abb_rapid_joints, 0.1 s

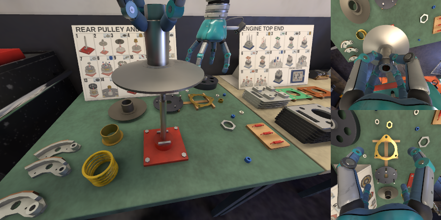R joints 97 48 -103 82 -72 68 93, 533 -215 154, 0 0 -100, -70 72 0, 118, tips 0 -66 123, 65 0 123, 0 65 123, -65 0 123. L joints 129 25 -101 99 -51 64 23, 343 -32 274, -1 0 -100, 49 -87 0, 26, tips 0 19 122, 19 0 122, 0 -20 122, -20 0 122. Torso joints 465. Base. Head -9 38. Camera 162 -14 270, 78 -13 -62, -16 -99 0
T_ROB_R: MoveAbsJ [97.2,47.7,-102.7,81.9,-72.0,68.2,93.3], vmax, fine, tool0;
T_ROB_R: g_MoveTo 118.2;
T_ROB_R: Set_thumb [0.0,-66.1,123.3];
T_ROB_R: Set_index [65.5,0.0,123.2];
T_ROB_R: Set_middle [0.0,65.5,123.2];
T_ROB_R: Set_ring [-65.5,0.0,123.2];
T_ROB_L: MoveAbsJ [129.1,25.3,-101.1,98.6,-50.6,63.9,22.6], vmax, fine, tool0;
T_ROB_L: g_MoveTo 25.8;
T_ROB_L: Set_thumb [0.0,19.3,121.8];
T_ROB_L: Set_index [19.2,0.0,121.8];
T_ROB_L: Set_middle [0.0,-19.9,122.0];
T_ROB_L: Set_ring [-20.2,0.0,121.9];
Set_torso [464.6];
Set_base [0.0,0.0,0.0];
Set_head [-9.3,38.0];

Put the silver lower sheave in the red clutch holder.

T_ROB_R: MoveAbsJ [97.2,47.7,-102.7,82.0,-72.0,68.1,93.3], vmax, fine, tool0;
T_ROB_R: g_MoveTo 117.9;
T_ROB_R: Set_thumb [0.0,-66.0,123.3];
T_ROB_R: Set_index [65.8,0.0,123.1];
T_ROB_R: Set_middle [0.0,65.9,123.1];
T_ROB_R: Set_ring [-65.8,0.0,123.1];
T_ROB_L: MoveAbsJ [128.9,23.6,-101.4,98.8,-51.2,62.2,23.9], vmax, fine, tool0;
T_ROB_L: g_MoveTo 11.2;
T_ROB_L: Set_thumb [0.0,-18.3,88.2];
T_ROB_L: Set_index [-26.7,0.0,71.0];
T_ROB_L: Set_middle [0.0,26.0,70.2];
T_ROB_L: Set_ring [26.6,0.0,70.1];
